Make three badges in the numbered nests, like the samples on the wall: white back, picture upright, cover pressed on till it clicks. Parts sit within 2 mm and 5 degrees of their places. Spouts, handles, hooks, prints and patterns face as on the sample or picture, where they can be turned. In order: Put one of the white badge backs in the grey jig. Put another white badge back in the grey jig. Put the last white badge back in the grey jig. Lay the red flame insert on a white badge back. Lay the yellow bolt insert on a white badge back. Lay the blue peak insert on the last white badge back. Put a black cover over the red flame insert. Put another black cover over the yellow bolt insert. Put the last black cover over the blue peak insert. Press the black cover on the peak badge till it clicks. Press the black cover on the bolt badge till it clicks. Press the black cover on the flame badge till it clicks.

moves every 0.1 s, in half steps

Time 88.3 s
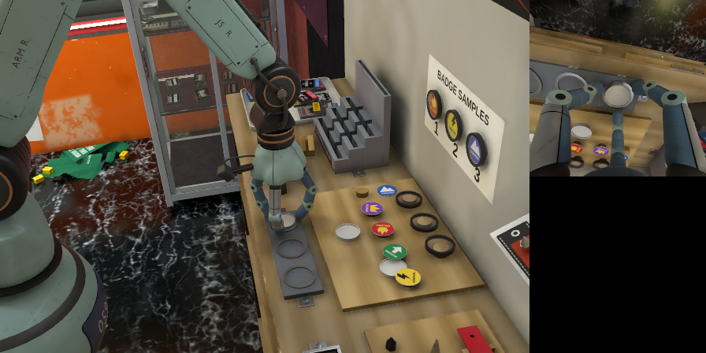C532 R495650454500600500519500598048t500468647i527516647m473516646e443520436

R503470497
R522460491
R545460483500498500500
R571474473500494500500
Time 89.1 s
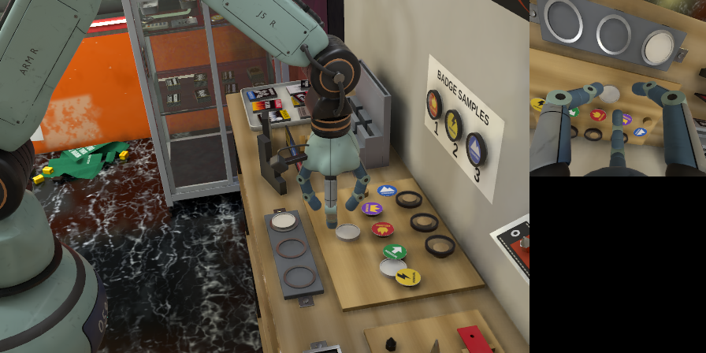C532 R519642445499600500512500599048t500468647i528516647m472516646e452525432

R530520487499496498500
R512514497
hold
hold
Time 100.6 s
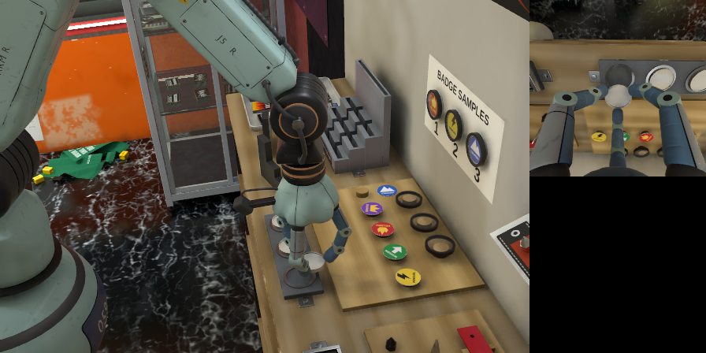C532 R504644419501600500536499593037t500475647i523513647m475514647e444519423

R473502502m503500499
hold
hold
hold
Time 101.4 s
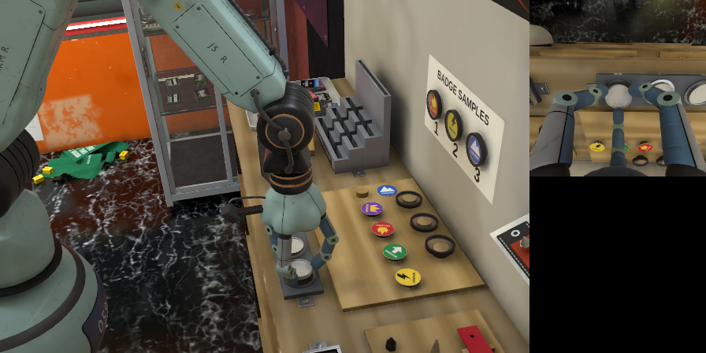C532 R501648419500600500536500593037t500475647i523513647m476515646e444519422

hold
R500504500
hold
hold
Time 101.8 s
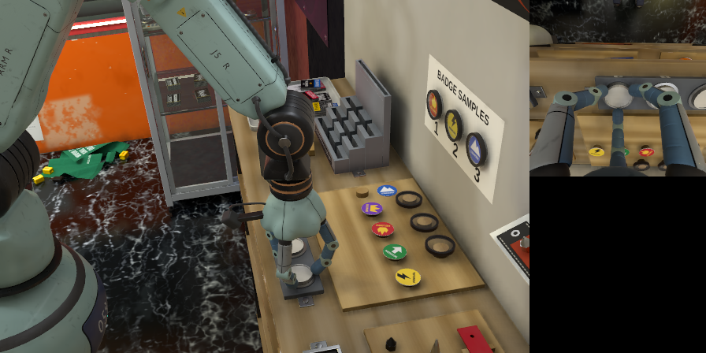C532 R501650419500600500536500593037t500475647i523513647m476515646e446520422

Rm501499500
Rt500501500i499500500
Rt500499500i501501500m499501500
Rt500496500i503502500m497502500
Rt500494500i505503500m495503500
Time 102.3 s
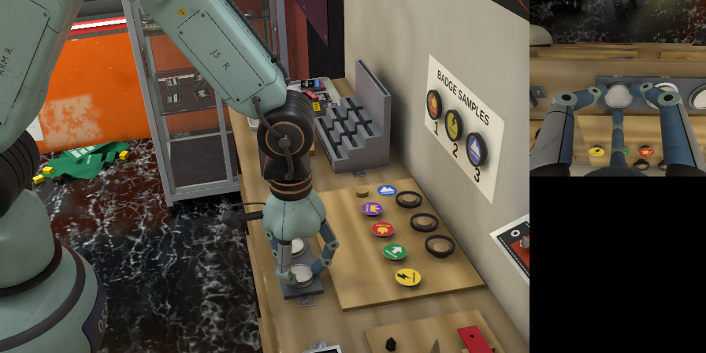C532 R501650419500600500536500593039t500474647i524514647m475515646e446520422

Rt500494500i504502500
Rm499500500
hold
R500498500
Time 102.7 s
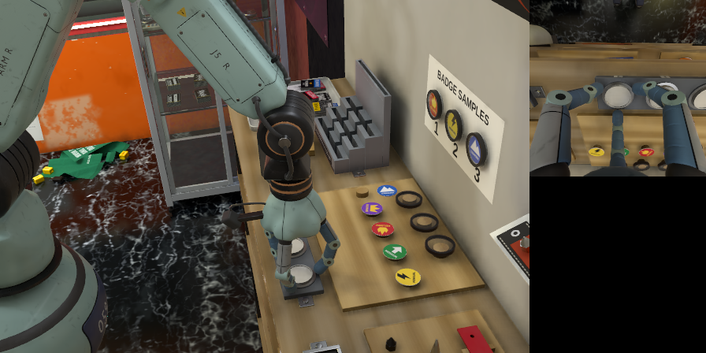C532 R501650419500600500536500593048t500468647i528516647m472516646e446520422

R502486501
R506476505500502500500
R518474511500512500500
R530480518500522500500
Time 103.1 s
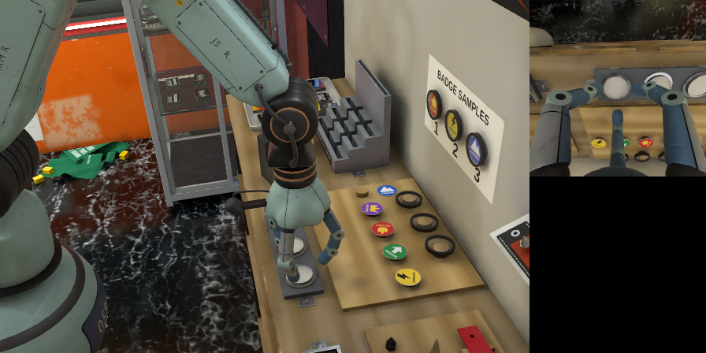C532 R503645420501600500541500591048t500468647i528516647m472516646e444519423

R533488521500528500500
R527494519500526500500
R514498511500516500500
R505500503
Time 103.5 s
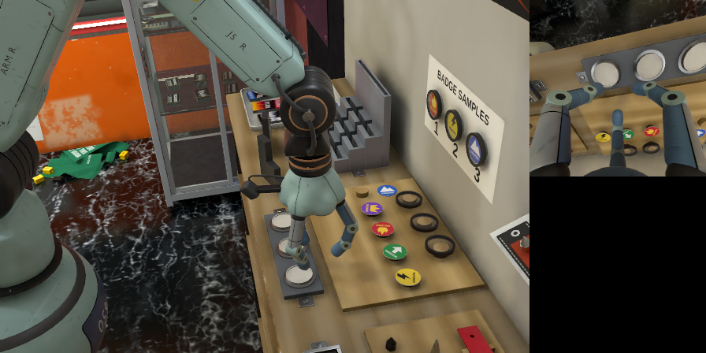C532 R508644423500600500555500584048t500468647i528516647m472516646e446520424

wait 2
Rt500499500i501500500m500500501
Rt500492502i507503502m494504503
Rt500477504i520511504m480512504
Rt500461502i533519502m467519502
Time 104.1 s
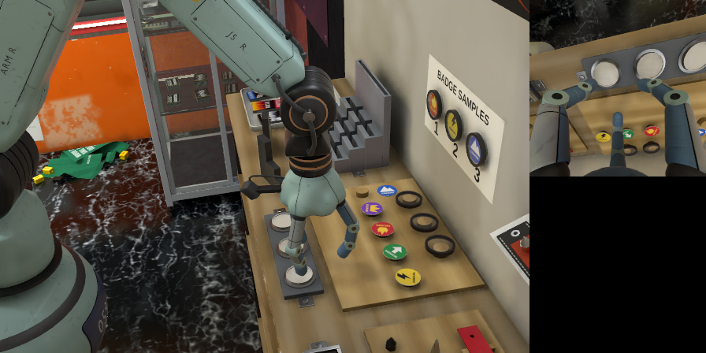C532 R508644423500600500554500584079t500452650i541523650m459524650e446520424

Rt500461498i533519498m465520497
Rt500477497i524514496
Rt500487496
Rt500494498
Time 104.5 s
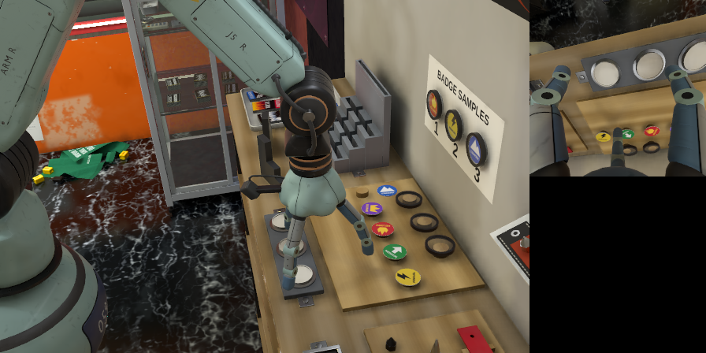C532 R508644423500600500554500584142t500419647i570540647m431540647e446520424

hold
Rt500499500
Rt500507500i495498499m505497500
R508500506500504500500t500514500i490495499m510494500
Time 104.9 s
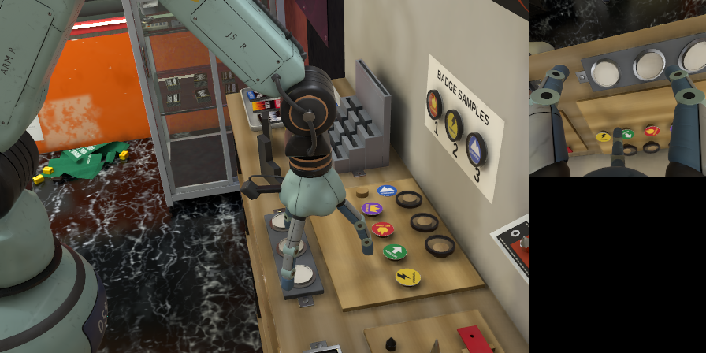C532 R508644423500600500555500584139t500421647i567539647m433539647e446520424

R518502511500508500500i491495499m510494500
R523502516500512500500t500509500i491494500m509494500
R525502515500516500500t500506500i490494500m510494500
R525502515500520500500t500505500i490494500m510494500
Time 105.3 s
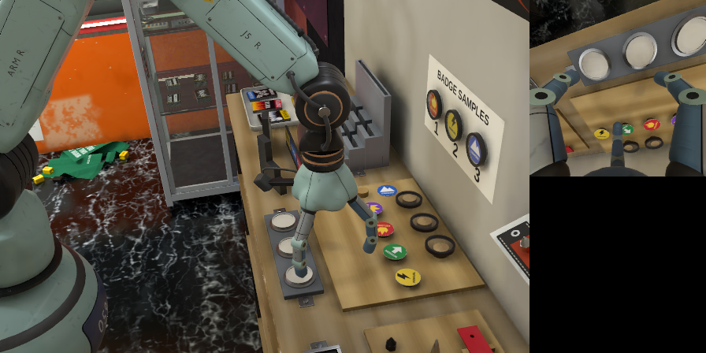C532 R513644427500600500563500578111t500434647i554531647m446531647e449522425

R525502515500524500500t500506500i490494500m510495500
R524502518500524500500t500507500i490494500m510495500
R524502518500524500500t500508500i490494500m510494500
R523502516500524500500t500509500i490494498m510494497
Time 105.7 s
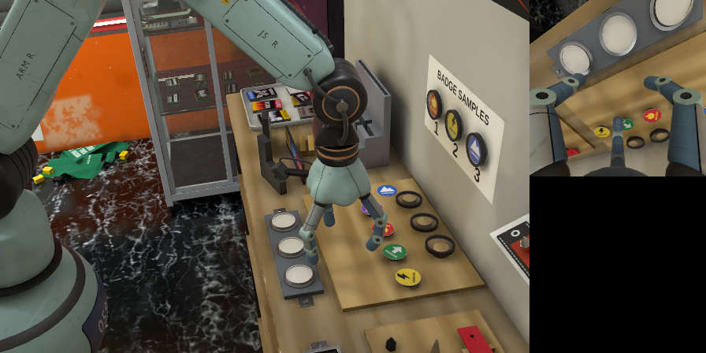C532 R518645430500600500576500565086t500443647i542524647m458524647e452525427

R525502515500524500500t500509500i490494493m510494493
R525502515499524498500t500509500i490494490m510494489
R525502515501524498500t500508500i489494489m511494489
R523502516502524499500t500511493i491495492m508495492
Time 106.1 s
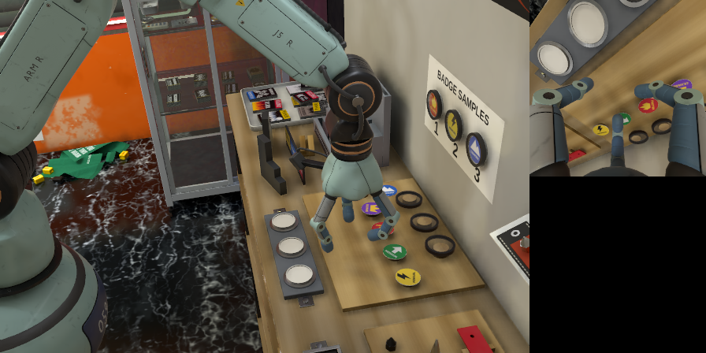C532 R524645434500600500587499550057t500454647i528516635m472516635e456528428

R523502516500524500500t500512490i497498496m503498497
R526502517500524500500t500512488i498499499m502499499
R526502517500524500500t500510494i498499499
R523502516500524500500t500500502i497499499m502499499
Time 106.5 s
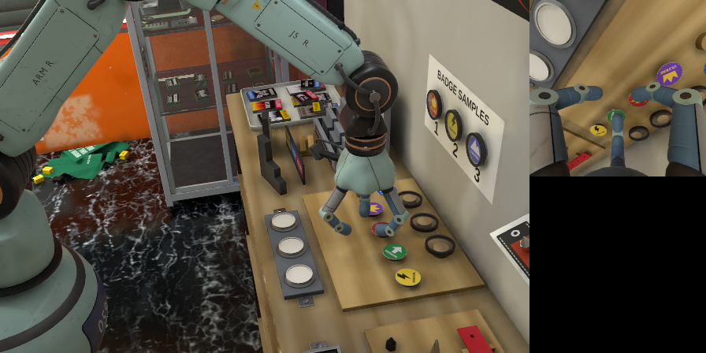C532 R529645438500600500594500533043t500469635i525514632m475514633e459531430

R523502516499524498500t500498502i499500500m501500500
R523502516499522498500t500501496
R525502515500520500500t500504495
R523502514502514499500t500504497
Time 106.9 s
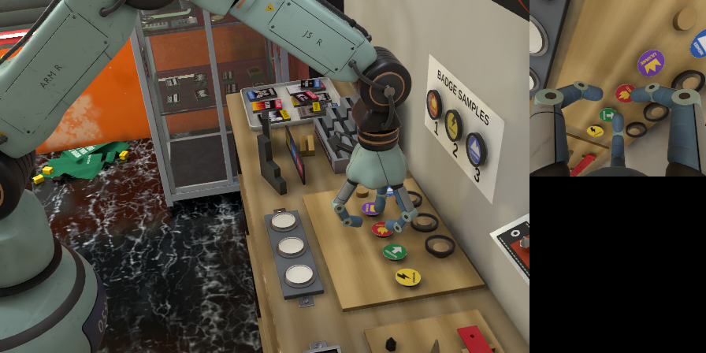C532 R534646441500600500598500518042t500470633i524514633m476514633e462535432

R521502515502508499500t500499500i499499499m502499499
R513500509500504500500t500502500i501500500m500499500
Ri501500500
R500500500m499500500
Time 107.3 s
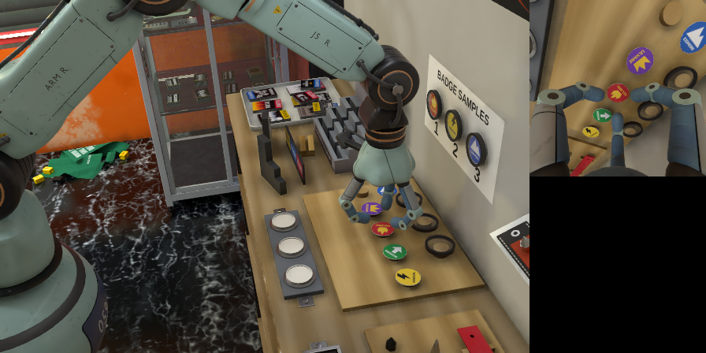C532 R537646442500600500599500515040t500472633i524514632m476514632e464537432

hold
R500502500
R500512500
R500522500
R500528500
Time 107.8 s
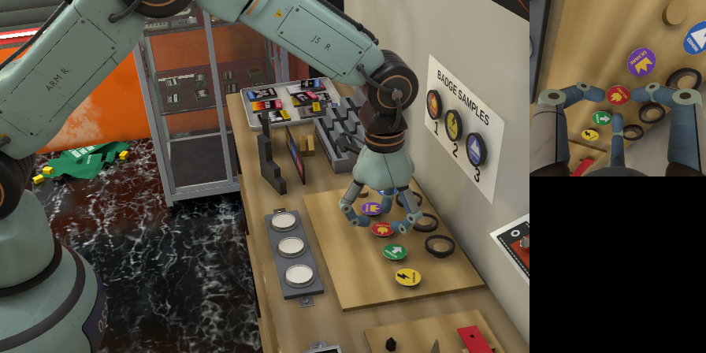C532 R537648442500600500599500515040t500472633i525514632m476514632e465538432

R500526500
R500516500
hold
hold
Rt500505500i496498500m504498500
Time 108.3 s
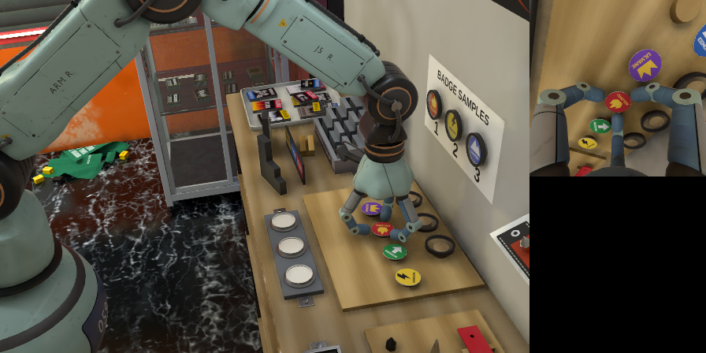C532 R537652442500600500599500515040t500472633i525514632m476514632e466540433

hold
Ri496498500m504498500
Rt500499500i499500500m501500500
Rt500501500i499499500m501500500
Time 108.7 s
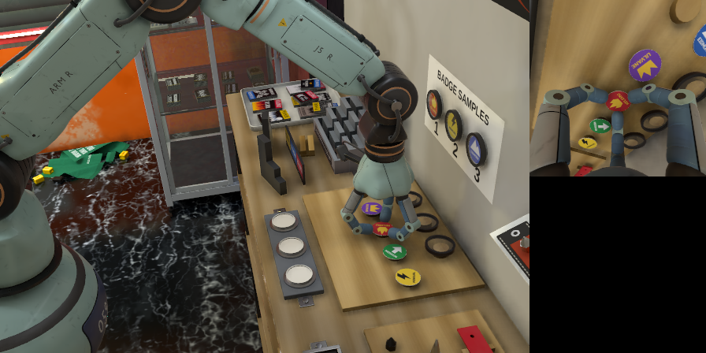C532 R537652442500600500599500515031t500476633i521512632m480512632e466539433

Rt500499500
Ri500500501
Rt500500499i499500500m501499500
Rt500501500
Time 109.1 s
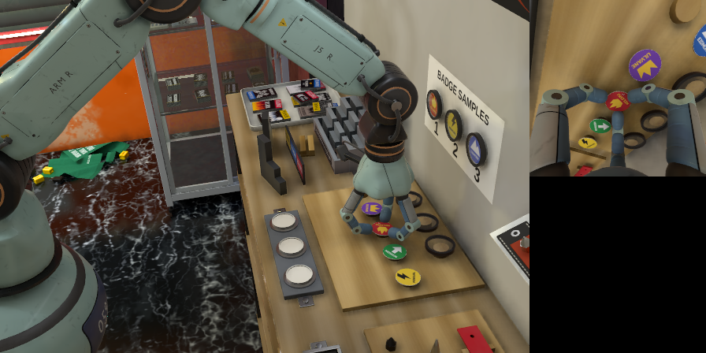C532 R537652442500600500599500515031t500476633i520512633m480512632e466539433

hold
hold
hold
hold
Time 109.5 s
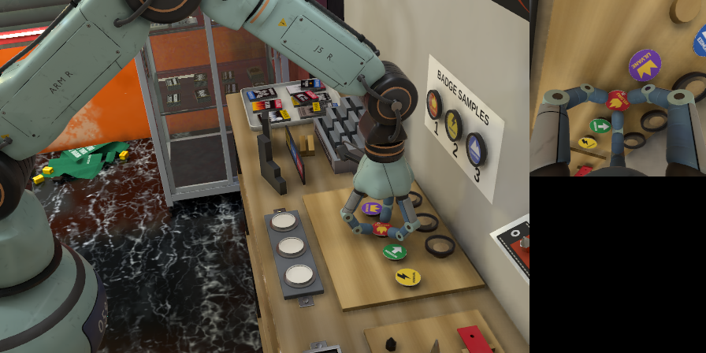C532 R537652442500600500599500515030t500477633i520512633m481511632e466539433

R502484499
R498466501500498500500m499500500
R485458505500488500500
R469460509500474500500
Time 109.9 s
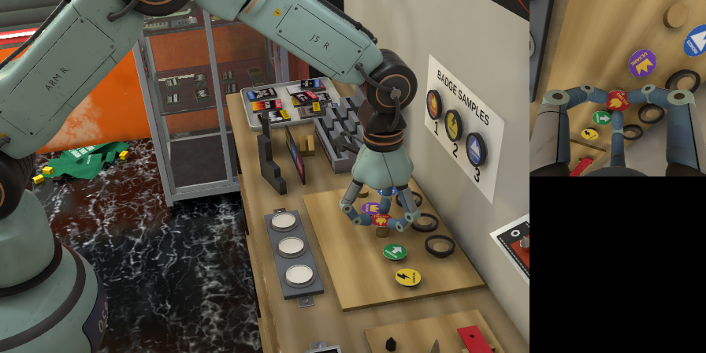C532 R535646443500600500598500519030t500477633i520512632m480511632e463536432

R451474512500452500500
R440490516500430500500
R435500519500414500500
R437502519501408502500
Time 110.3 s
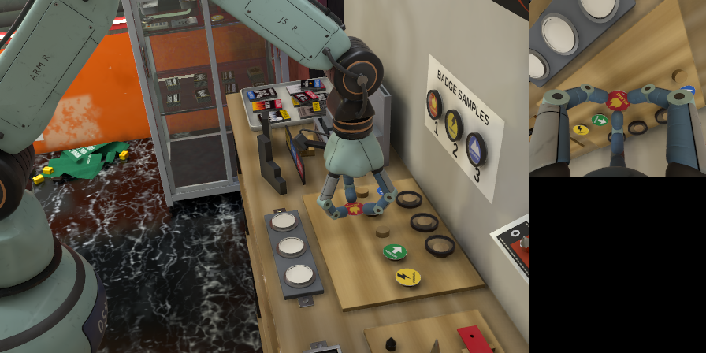C532 R524643446501600500578499562030t500477633i520512632m480511632e455528433

R434502517501402502500
R434502517500402500500
R434502517500400500500
R436500517498402501500
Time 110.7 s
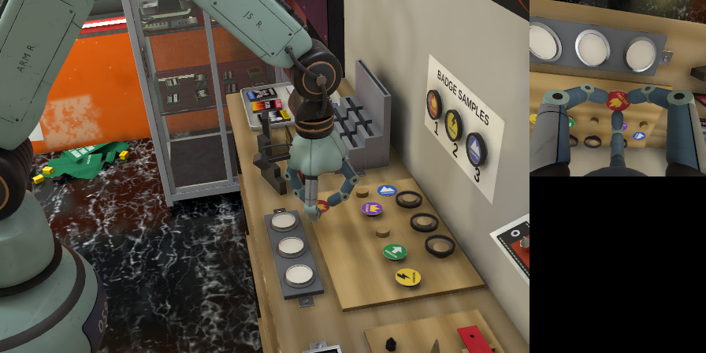C532 R509643450501600501516499599030t500477633i520512632m480511632e447522434

R437502519498412501500
R439506518501422502500
R452514514501440502500
R471518507501462502500
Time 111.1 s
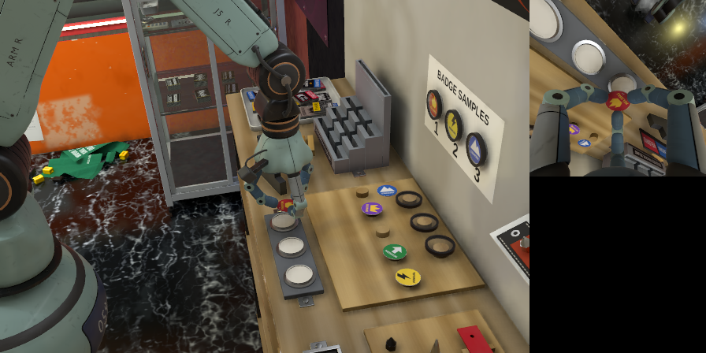C532 R497645453501600500460500592030t500477633i520512632m480511632e441518435

R488514503500482500500
R496506501
hold
hold
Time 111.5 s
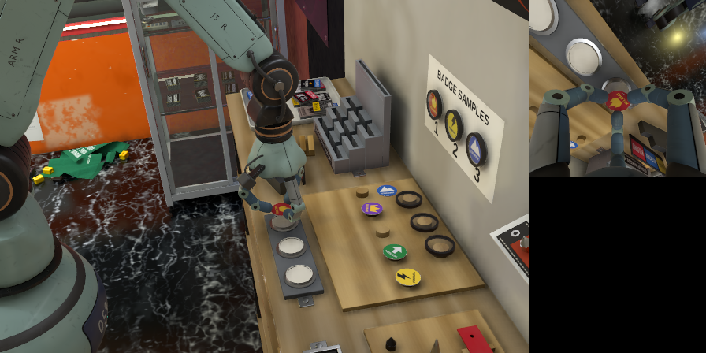C532 R495647454501600500453500588030t500477633i520512632m480511632e441518436

hold
R502506499
R502512499
R502518499500498500500
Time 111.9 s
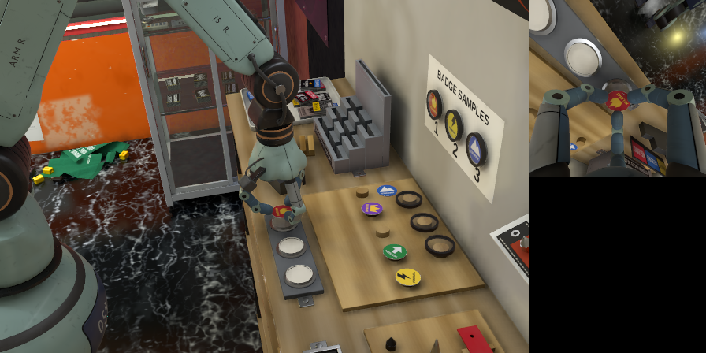C532 R495648454501600500453500588030t500477633i520512632m480511632e442519436

R502522499
R502520499
R500514500
hold
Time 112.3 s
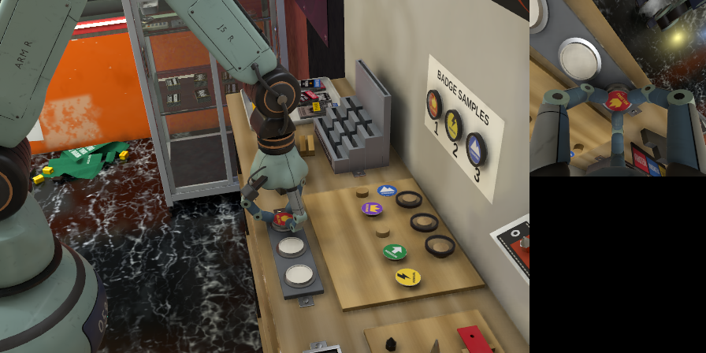C532 R496652454501600500452500588030t500477633i520512632m480511632e445521437

R500502500
hold
hold
Rt500494500i504502500m496503500
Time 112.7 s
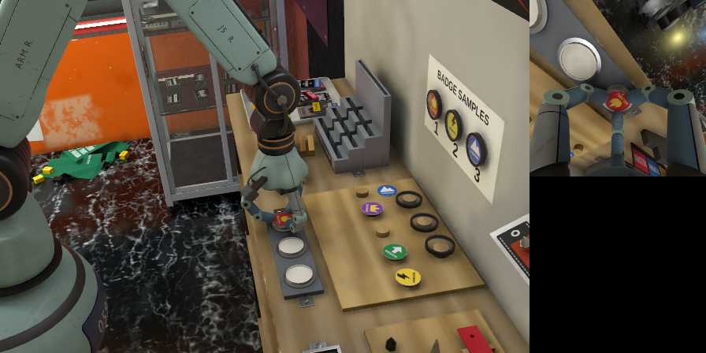C532 R496652454501600500452500588030t500477633i520512632m480511632e445521437

Rt500493500
Ri504502500
Rt500499500
Rt500501500
hold
Rt500501500
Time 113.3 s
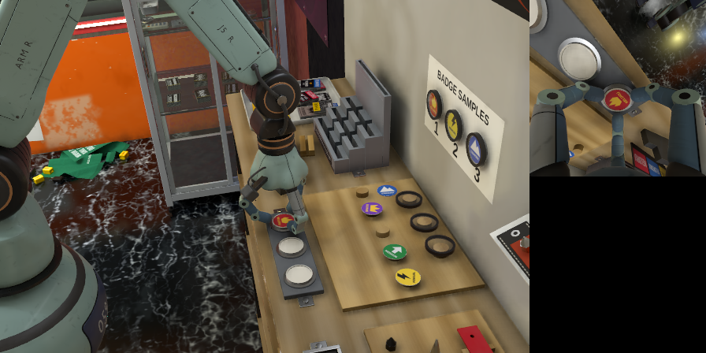C532 R496652454501600500452500588040t500472633i524514632m476514632e445521437

hold
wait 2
R500484500
R501468498
R515454487
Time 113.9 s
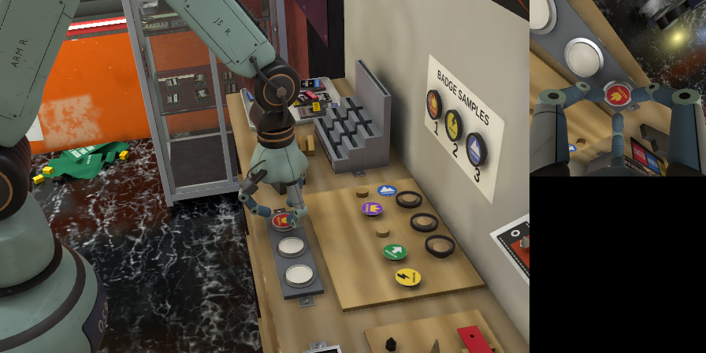C532 R496648453501600500452500588040t500472633i524514632m476514632e443519436

R531450472
R551468454
R567490438
R576502432
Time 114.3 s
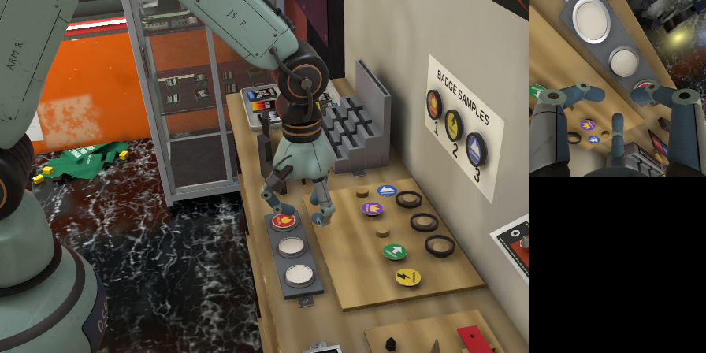C532 R508642442500600501452500588040t500472633i524514632m476514632e444519432

R576502432
R578502431
R578502431
R576504432
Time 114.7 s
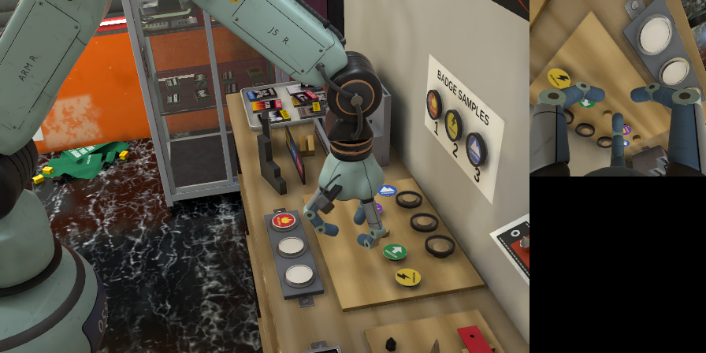C532 R525642428500600501452500588040t500472633i524514632m476514632e454526426

R576504432
R571504437
R565506443
R544514460
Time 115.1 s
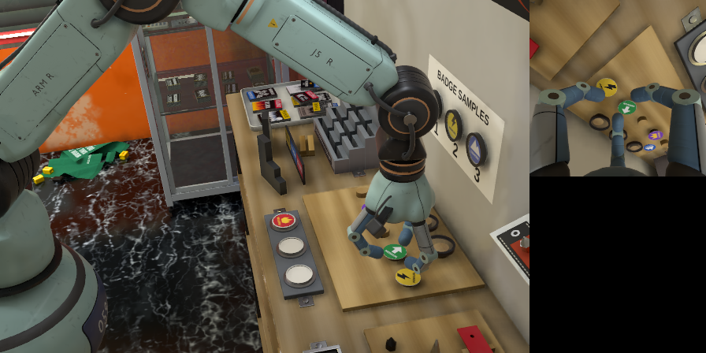C532 R539643415500600501452500588040t500472633i524514632m476514632e464536421

R525518478
R510514493
hold
hold
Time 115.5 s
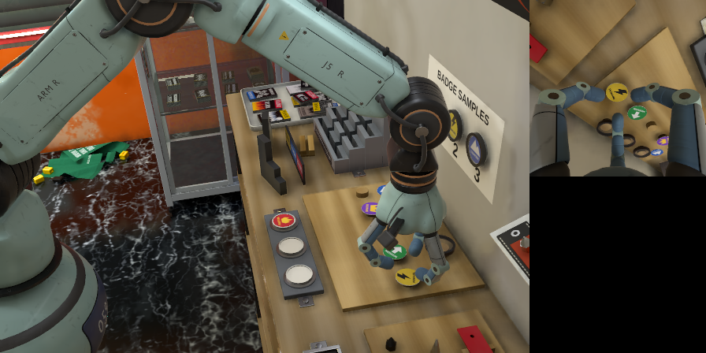C532 R541646413501600500452500588040t500472633i524514632m476514632e466539419

hold
hold
R500506500
R500512500
R500520500
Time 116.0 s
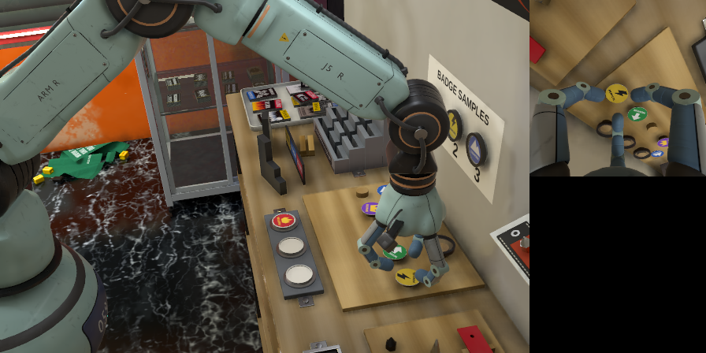C532 R541647413501600500452500588040t500472633i524514632m476514632e467540419

R502524499
R501522498
R501516498
R500508500
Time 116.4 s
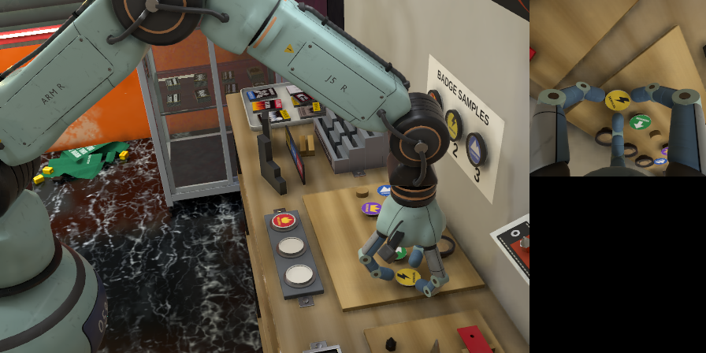C532 R542652413501600500452500588040t500472633i524514632m476514632e468542419

hold
hold
hold
Rt500505500i496498500m504498500
hold
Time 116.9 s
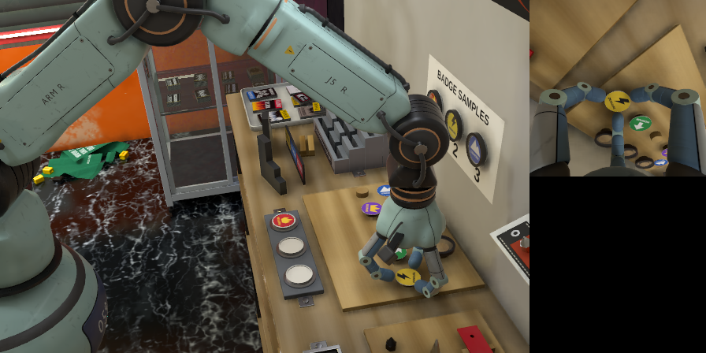C532 R541652413501600500452500588036t500475633i523513633m477513632e469542419

Rt500501500i499499500m501499500
Rt500500499i499499500m500499500
Rm501499500
hold
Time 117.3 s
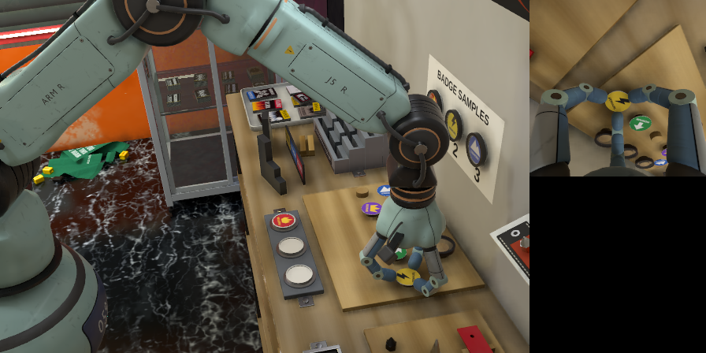C532 R541652413501600500452500588033t500476632i521512632m479512632e469542419

Ri499499499
hold
hold
Ri499500500
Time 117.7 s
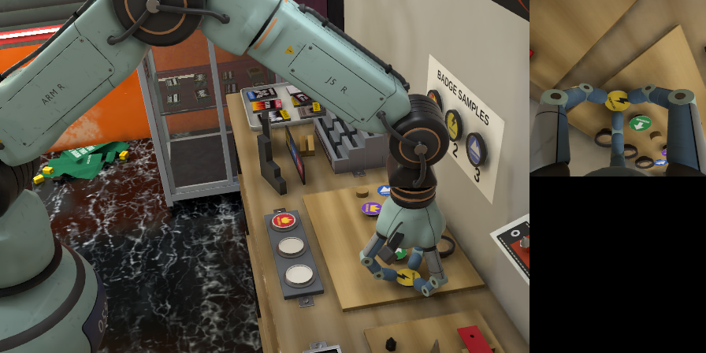C532 R541652413501600500452500588031t500476632i520511632m480511632e469542419

hold
hold
Rt500500501i500500501
R500490500m501500499
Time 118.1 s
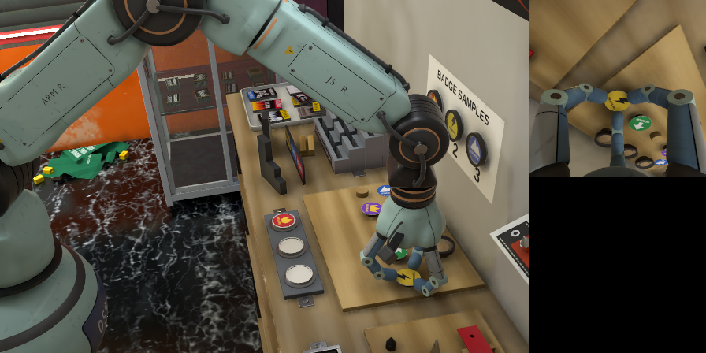C532 R541652413501600500452500588031t500476632i520512632m480511632e469542419

R500476500t500501500m501500500
R494462502500506500500t500501500
R486458508500518500500t500501500m500500501
R472466517500540500500
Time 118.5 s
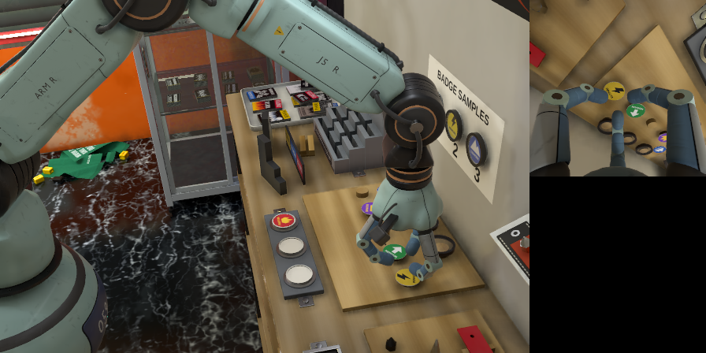C532 R539644414501600500461500592030t500477632i520512633m480512633e465538420

R459484523501564502500
R452496527501582502500
R450500527500594500500
R450500527500600500500
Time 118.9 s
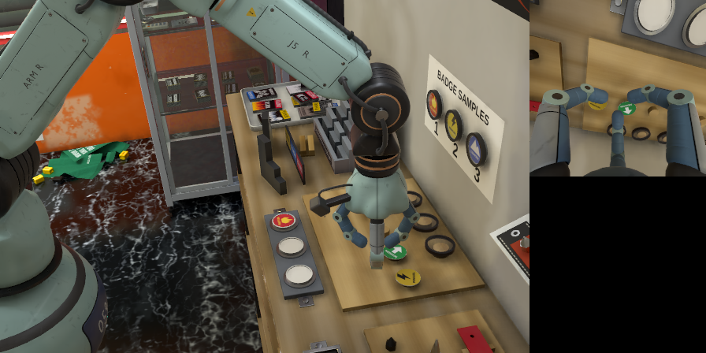C532 R529643419501600500523500597030t500477632i520512633m480512633e459530422

R448502528501604502500
R450502527501604502500
R450502527501604502500
R450500529502602499500
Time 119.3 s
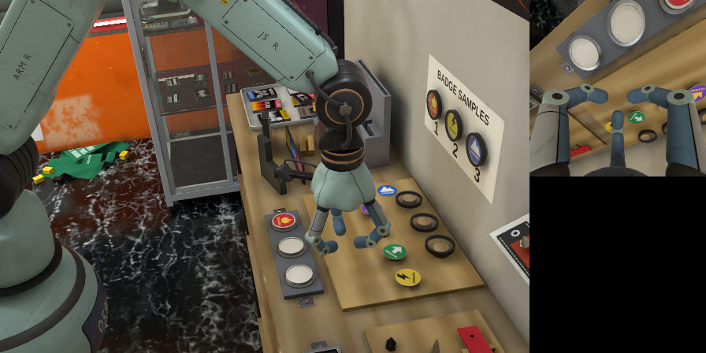C532 R518643426500600500585500553030t500477632i520512633m480512633e452525425

R450500527500602500500
R450500527501604502500
R450502527501606502500
R450502527500598500500
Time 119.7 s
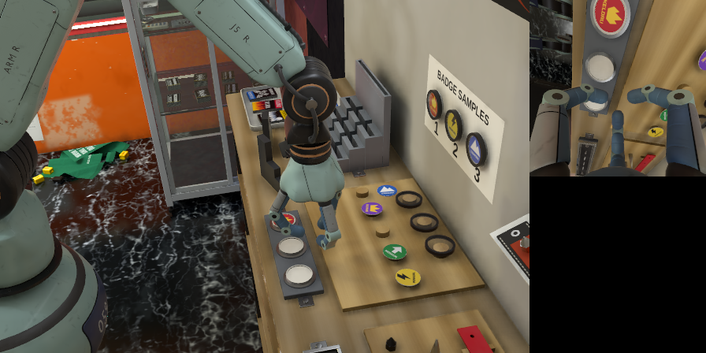C532 R507644432500600500598500479030t500477632i520512633m480512633e446520427

R448502528500592500500
R457508523502574499500
R470518517502552499500
R482518509501528502500
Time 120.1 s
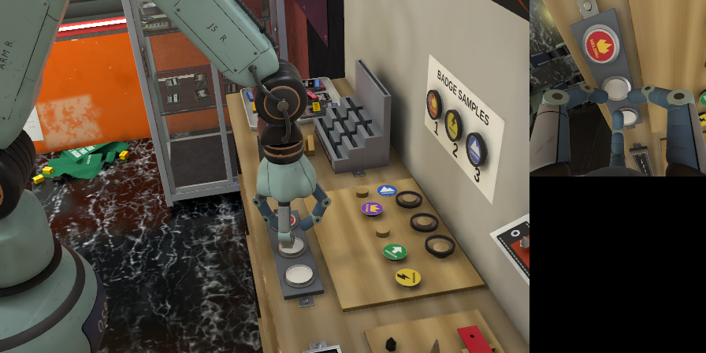C532 R498646436501600500577500436030t500477632i520512633m480512633e442518429

R493508504501512502500
hold
R500500500
hold
R507500496t500495500i504502500m496502500
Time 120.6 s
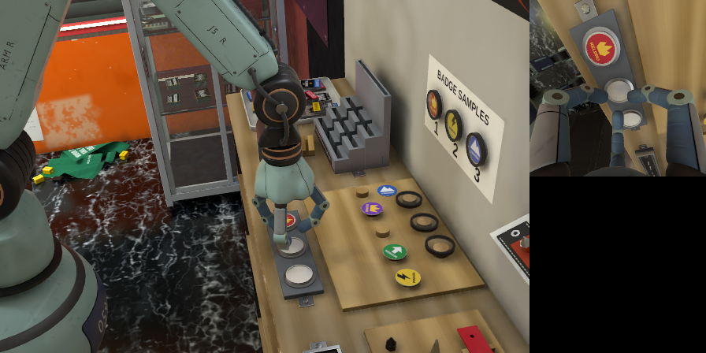C532 R498647436500600501575500434030t500477632i520512633m480512633e442518429

R522500489
R541500477
R563500465i502501500m498501500
R577498456
